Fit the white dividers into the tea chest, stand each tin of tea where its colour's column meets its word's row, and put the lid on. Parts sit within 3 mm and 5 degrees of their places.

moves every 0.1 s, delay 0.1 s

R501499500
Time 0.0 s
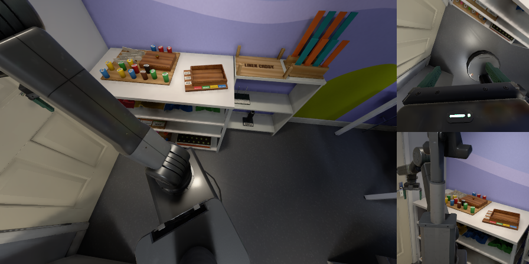C559 R351608350500600500589500545110e423513304

R501497500
R502490500e500491500
R502481499e501482500
R502475499e501477499
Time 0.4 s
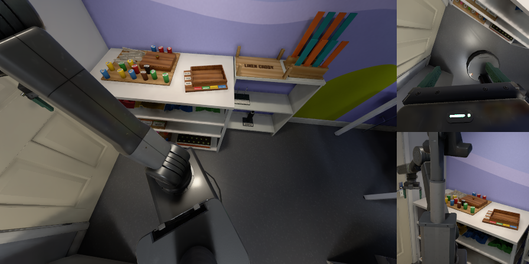C559 R351608350500600500589500545110e423514304

R501474499e501478500
R501476500e501479500
R502482500e499480500
R502489500e498484501
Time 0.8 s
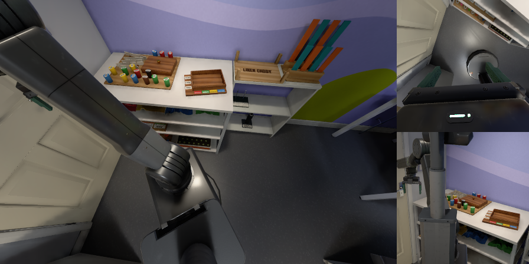C559 R351607350500600500589500545110e423514304

hold
hold
hold
hold
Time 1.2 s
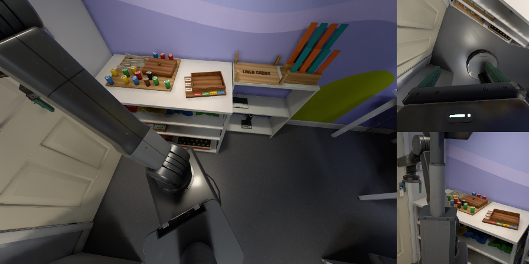C559 R351608350500600500589500545110e423513304

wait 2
R502499499
R502499498 B501501499
R503499497 B502502498
R503499497 B503502498
R503499497500499500500 B503503498
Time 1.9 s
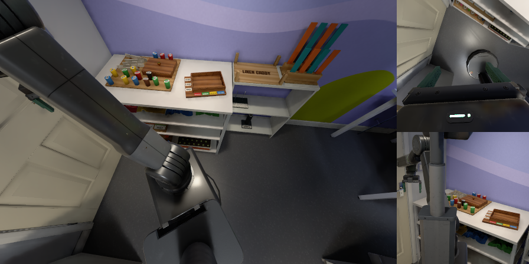C559 R351608349500600500589500545110e423513304

R504499496 B503503498
R505499495 B503503497
R505499495 B504504497
R506499494500499500500 B505505496
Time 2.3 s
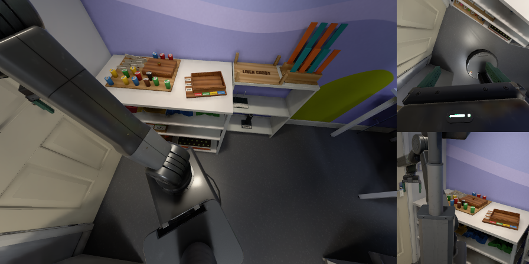C559 R352608348500600500589500546110e424512303

R505500493 B506505496
R506499493500499500500 B506505496
R507499493 B506506495
R507499492500499500500 B506506495
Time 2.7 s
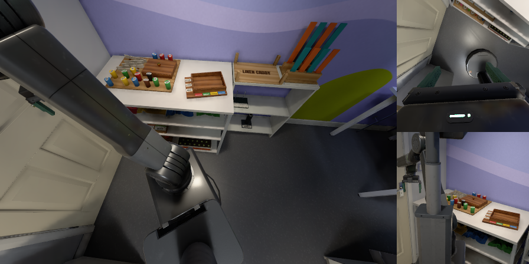C559 R354608345500600500588500547110e426511302

R507499491500498501500 B507506495
R508499491 B508507494
R509499491500499500500 B508508493
R508499490 B508508493
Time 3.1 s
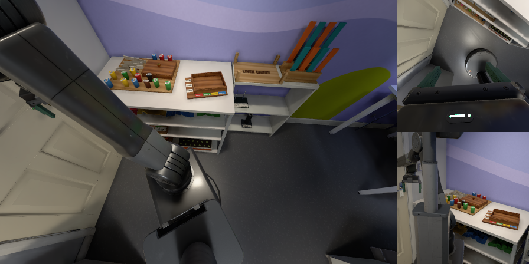C559 R357608342499600500587500549110e429509300

R509499489500498500500 B509508494
R510499489 B509508493
R510500489500499500500 B510509493
R510500489500499500500 B510509492
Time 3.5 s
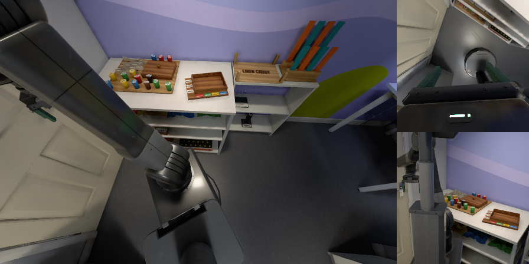C559 R360608337500600500586500550110e433508298

R510500489500498500500 B510510492
R511499488500498500500 B510510492
R511499487500498500500 B511510492
R512499487499498500500 B512510491
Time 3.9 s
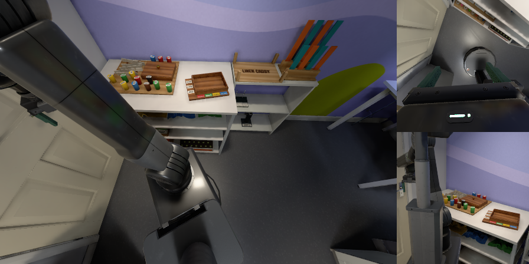C559 R364608332500600500585500552110e437506295

R512499488499498500500 B512511491
R512500488500498500500 B512511491
R512499487500498500500 B512511491
R513499486500498500500 B512511490
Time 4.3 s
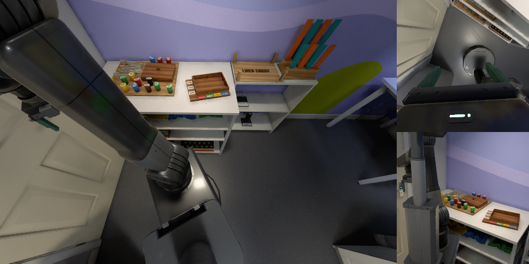C559 R369608327500600500584500555110e443505293

R513499487500498500500 B512511490
R513500487500498500500 B512511490
R514500487500498500500 B513512490
R514499486500498500500 B513512490
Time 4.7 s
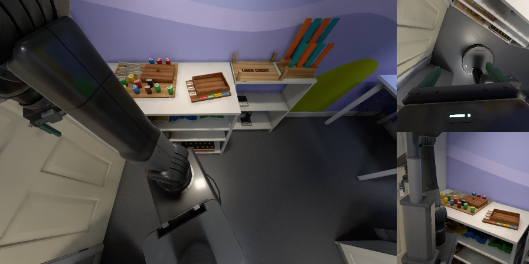C559 R374608321500600500582500557110e448503290

R513499487500498500500 B513512490
R514500487499498500500 B513512490
R514500487499498500500 B513512490
R514500487500498500500 B513512490
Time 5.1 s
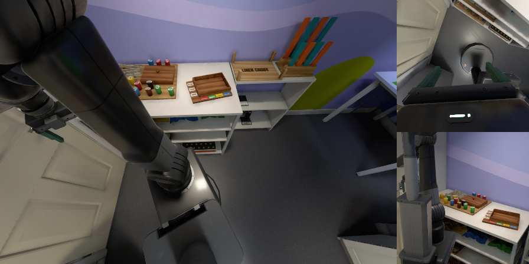C559 R379608315500600500580500560110e455502289

R514499487500498500500 B513512490
R515499487500498500500 B513512490
R514500487500498500500 B513512490
R514500487500498500500 B513512490
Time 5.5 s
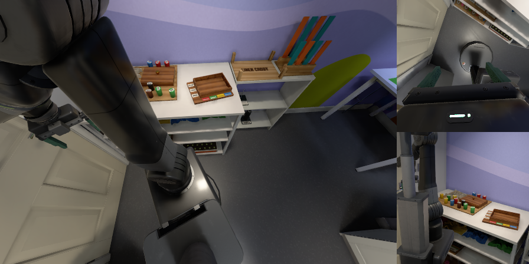C559 R386608309500600500578500563110e463502287

R514500488500498499500 B513512490
R515499488500498500500 B513512490
R515500488499498500500 B513512490
R514500488499498500500 B513511490
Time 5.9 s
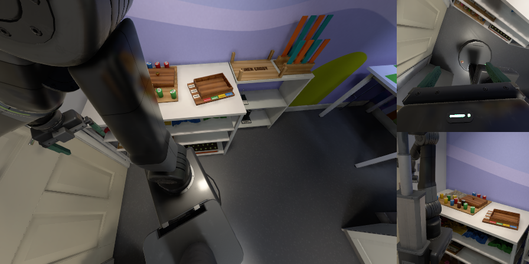C559 R391608304500600500576500565110e469501287

R513500489500498500500 B513511490
R514499489500498500500 B512511491
R514500489500498500500 B512511491
R514500489500498500500 B512511491
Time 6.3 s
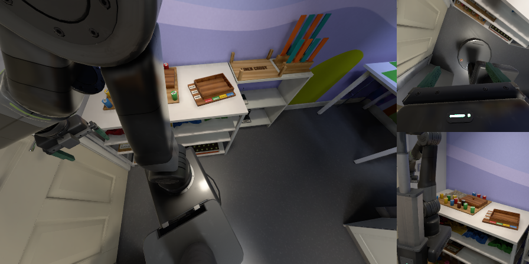C559 R397608299500600500574500567110e476502287

R514500490500498500500 B512511491
R513500491499498499500 B511511491
R512500491499498499500 B511510491
R512500491 B511510492
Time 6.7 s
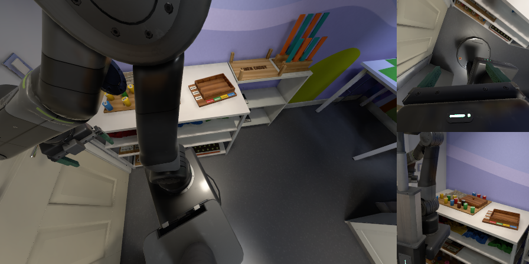C559 R403608295500600500572500569110e482502289

R512499491500498500500 B510510492
R512500491 B510509492
R511500491500499500500 B510509492
R511500493500499500500 B509509493
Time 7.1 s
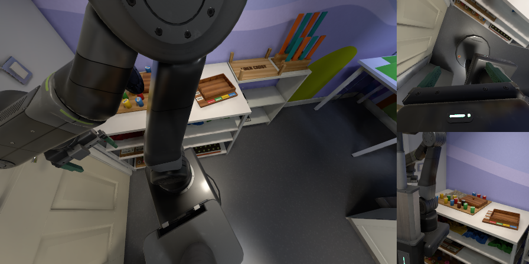C559 R408608291500600500571500571110e488503291

R510500493500498500500 B509508493
R510500493 B509508494
R510500494499499500500 B508508494
R509500494499499500500 B507507494
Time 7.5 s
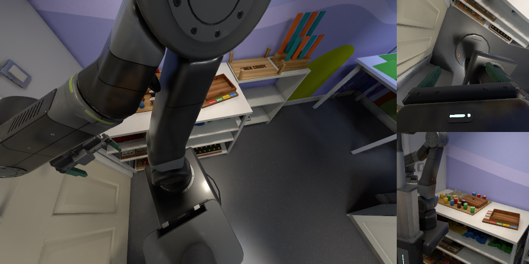C559 R412608287500600500569500572110e493505295

R509500494500498500500 B507506494
R509499495 B507506495
R507499495 B507506495
R506500495500499500500 B506506495
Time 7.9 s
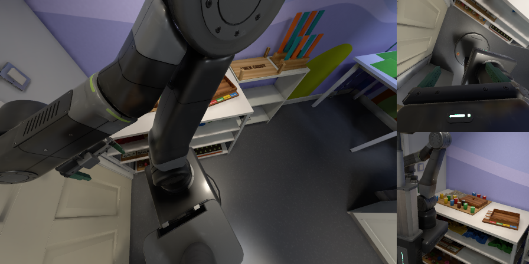C559 R416608285500600500568500574110e497506298

R506500496 B505505496
R506500497 B505505496
R506500497499499500500 B505504496
R504500497 B504504497
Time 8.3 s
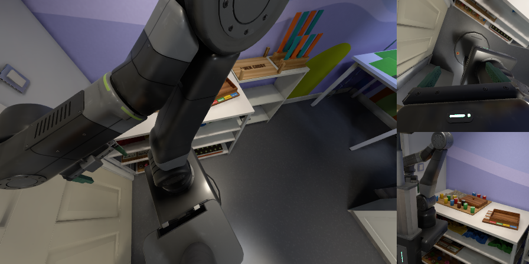C559 R419608283500600500567500574110e499507301

R504500498 B503503498
R503500498 B503503498
R503500498 B502502498
R502500499 B502502498
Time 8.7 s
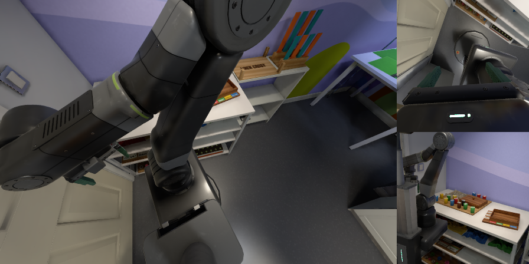C559 R421608282500600499566501575110e501508303

R502500499
R501500500500499500500
R500500500
hold
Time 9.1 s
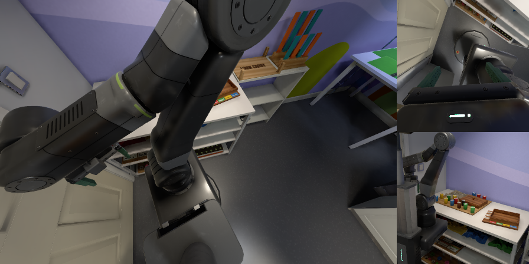C559 R422608281500600500566501575110e502508304

hold
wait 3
B504503495
B514510482
B527519464
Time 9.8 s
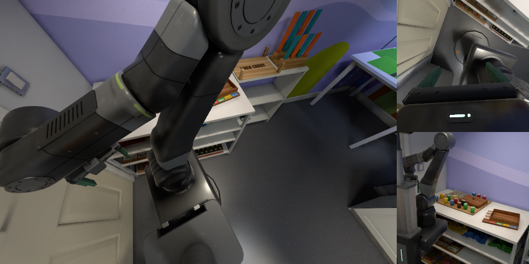C559 R421608281499600500566501575110e501508305

B537525451
B540527447
B536524453
B525517467
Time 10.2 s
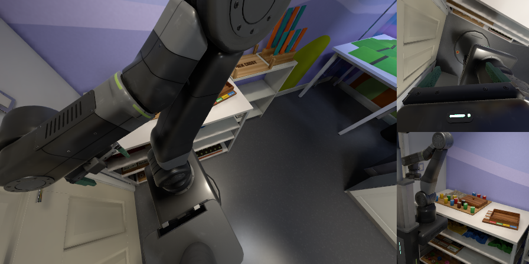C559 R421608281500600499566501575110e502508304

B511507485
hold
hold
hold
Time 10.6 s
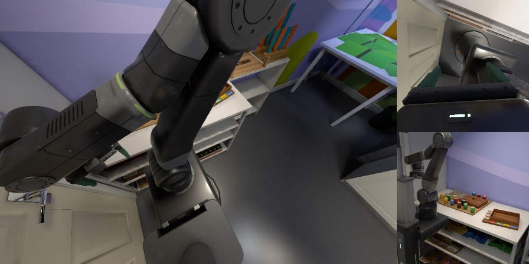C559 R422608281500600499566501575110e502508304

hold
hold
hold
hold
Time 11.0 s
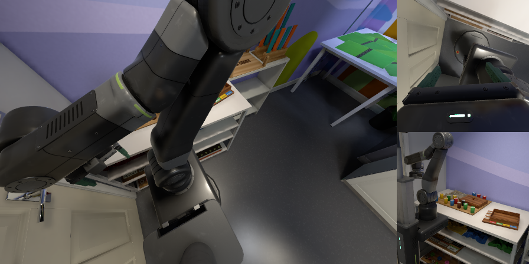C559 R422608281500600500566501575110e501508304

hold
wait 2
R496502507500498500460
R492504515500496500460
R486507527500492500460
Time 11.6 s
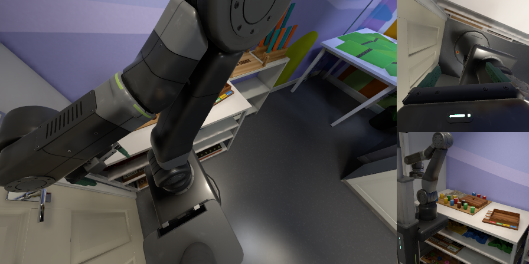C559 R421608282499600499565501576110e501508303

R480510538500489500500
R476512545501487500460
R474513548501486500460
R474514549501485500460
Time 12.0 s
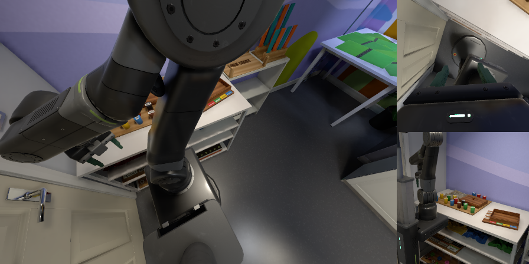C559 R413612297500600499553501585067e491504289

R474514549501485500475
R474514549501485501500
R474514549501485501500
R475514549501485500500
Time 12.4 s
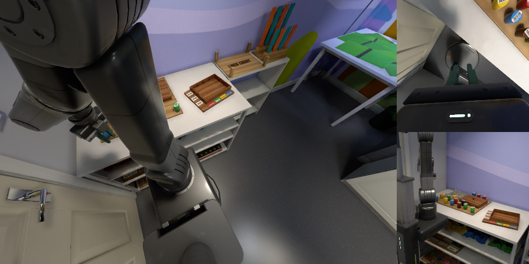C559 R402618317500600498533501594020e467501287

R475514549501486500500
R474514548501486500500
R474515548501485500500
R475515548501485501500
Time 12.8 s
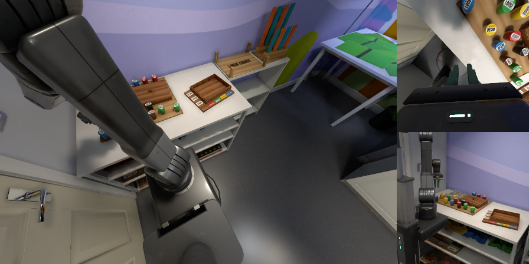C559 R391624337500600499513501599020e446504296

R475515548501485501500
R475515547501485500500
R475516547501486500500
R475517547501486500500
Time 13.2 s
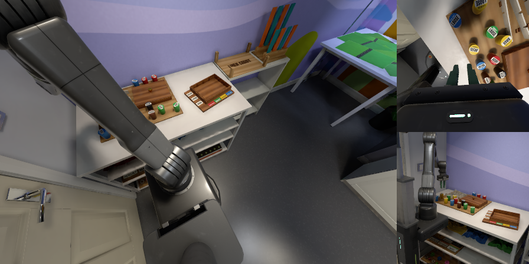C559 R381631358500600499491501600020e430511310

R475517547501485501500
R475517546501485501500
R476518545501486500500
R477519545501486500500
